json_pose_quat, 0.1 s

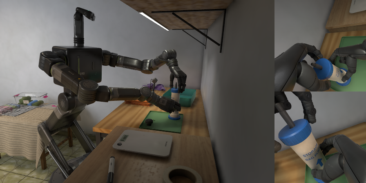R 624 200 76, 9 82 -56, 99 -11 0, 41, tips 15 17 124, 24 73 125, 6 72 125, -10 43 56, -22 42 51. L 623 210 185, 0 -1 -100, -88 47 -1, 63, tips 15 -7 125, 24 -85 126, 6 -85 125, -10 -40 64, -22 -40 58. Base. Camera 1055 -818 437, -55 80 -24, 82 57 1
{"right": {"position": [0.624, 0.200, 0.076], "rotation": [0.312, -0.658, -0.589, -0.350], "gripper": 0.041, "thumb": [0.015, 0.017, 0.124], "index": [0.024, 0.073, 0.125], "middle": [0.006, 0.072, 0.125], "ring": [-0.010, 0.043, 0.056], "little": [-0.022, 0.042, 0.051]}, "left": {"position": [0.623, 0.210, 0.185], "rotation": [0.003, 0.517, -0.856, 0.006], "gripper": 0.063, "thumb": [0.015, -0.007, 0.125], "index": [0.024, -0.085, 0.126], "middle": [0.006, -0.085, 0.125], "ring": [-0.010, -0.040, 0.064], "little": [-0.022, -0.040, 0.058]}, "base": [0.000, 0.000, 0.000]}

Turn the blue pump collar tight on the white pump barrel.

{"right": {"gripper": 0.026, "thumb": [0.017, 0.050, 0.115], "index": [0.021, 0.056, 0.120], "middle": [0.005, 0.058, 0.121], "little": [-0.021, 0.041, 0.052]}, "left": {"position": [0.623, 0.209, 0.185], "rotation": [0.003, 0.718, -0.696, 0.006], "gripper": 0.062, "thumb": [0.015, -0.008, 0.125], "ring": [-0.010, -0.040, 0.066], "little": [-0.022, -0.040, 0.059]}}
